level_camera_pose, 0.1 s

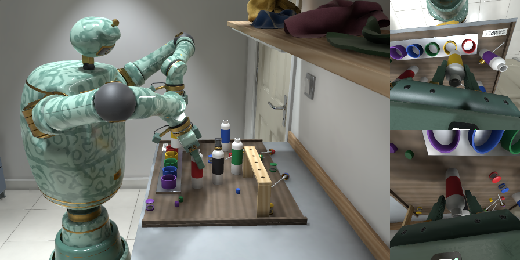R 8 471 1065, 40 91 11, -27 0 96, 48. L -73 410 1264, 0 100 1, 29 -1 96, 37. Base. Camera 570, 0 32 95, 100 0 0
R502618516540591511473500596048 L482603566500600501529499596037 B500500500

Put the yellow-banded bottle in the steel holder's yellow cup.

L478603562500600500536500593032
